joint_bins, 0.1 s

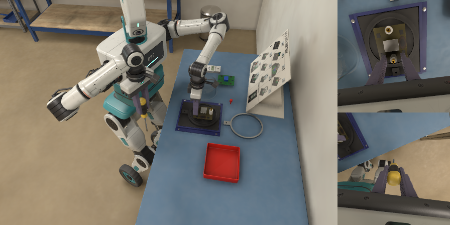R joints 137 59 -93 112 -52 114 -113, 320 -270 288, 0 1 -100, -11 -99 -1, 29. L joints 109 17 -105 104 -74 77 -73, 395 26 58, 0 0 -100, 41 -91 0, 40. Torso joints 323. Base. Camera 852 -764 1057, -42 52 -75, 81 59 -5

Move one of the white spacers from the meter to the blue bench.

128 128 128 128 128 128 128 0 128 128 128 128 128 128 128 1 128 128 128 128
